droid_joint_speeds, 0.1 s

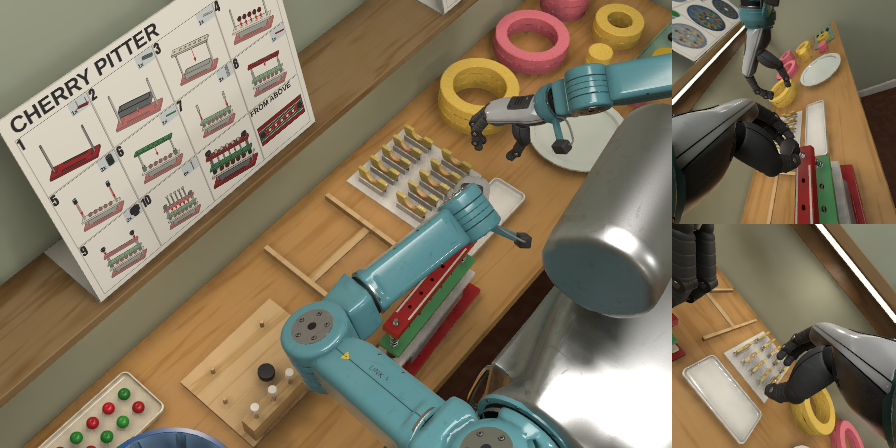R joints 27 90 -45 128 50 -40 42, 397 -353 203, 7 1 -100, 97 23 7, 41, tips 15 19 125, 24 75 125, 7 75 126. L joints 69 -2 -87 101 39 -68 47, 336 -187 204, 4 -6 -100, -53 85 -8, 22, tips 15 -27 124, 24 -64 125, 6 -64 126. Torso joints 439. Base. Camera -44 588 1383, 38 -44 -82, -76 -65 0

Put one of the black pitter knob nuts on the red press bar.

[0.00, 0.00, 0.00, 0.00, 0.00, 0.00, 0.00, 0.56, 0.000, 0.000, 0.000, 0.000, 0.000, 0.000, 0.000, 0.000, 0.000, -0.07, 0.01, -0.06, -0.04, -0.08, 0.07, 0.00, 0.93, 0.000, 0.000, 0.000, 0.000, 0.000, 0.000, 0.000, 0.000, 0.000, 0.000, 0.000, 0.000, 0.00]
